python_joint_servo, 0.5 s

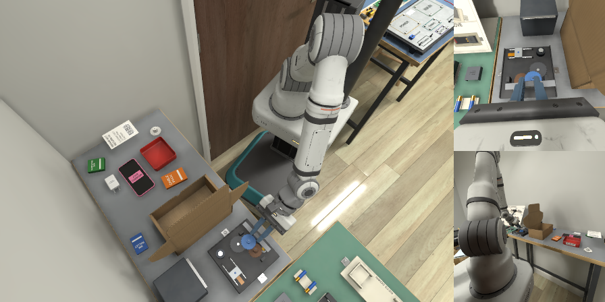R joints -31 29 125 73 -29 143, 571 189 936, 68 -13 -72, -19 -98 0, 19. Torso joints 511. Camera 785 235 1819, -39 -30 -87, -60 80 0
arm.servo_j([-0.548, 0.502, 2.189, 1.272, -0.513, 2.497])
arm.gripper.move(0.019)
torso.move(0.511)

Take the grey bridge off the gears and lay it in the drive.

arm.servo_j([-0.559, 0.581, 2.246, 1.042, -0.563, 2.746])
arm.gripper.move(0.000)
